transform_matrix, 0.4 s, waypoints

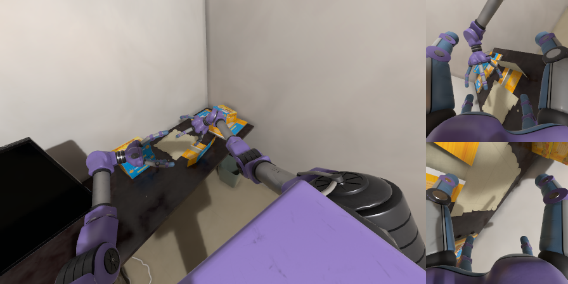R 867 -367 132, 64 42 -64, 67 8 73, 195, tips 0 -110 179, 109 0 179, 0 110 179, -109 0 179. L 676 -137 237, -7 -98 -21, -99 9 -13, 195, tips 0 110 179, 110 0 179, 0 -110 179, -110 0 179. Camera 89 -47 766, 61 -42 -67, -56 -83 0
right matrix: -0.360 0.674 0.645 0.867 0.902 0.076 0.424 -0.367 0.237 0.735 -0.636 0.132; gripper: 0.195; thumb: 0.000 -0.110 0.179; index: 0.109 0.000 0.179; middle: 0.000 0.110 0.179; ring: -0.109 0.000 0.179
left matrix: -0.146 -0.987 -0.065 0.676 -0.197 0.093 -0.976 -0.137 0.970 -0.129 -0.208 0.237; gripper: 0.195; thumb: 0.000 0.110 0.179; index: 0.110 0.000 0.179; middle: 0.000 -0.110 0.179; ring: -0.110 0.000 0.179

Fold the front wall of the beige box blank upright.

right matrix: -0.352 0.675 0.649 0.873 0.905 0.071 0.418 -0.365 0.236 0.735 -0.636 0.197; middle: 0.000 0.109 0.179
left matrix: -0.146 -0.987 -0.065 0.676 -0.197 0.093 -0.976 -0.137 0.970 -0.130 -0.208 0.237
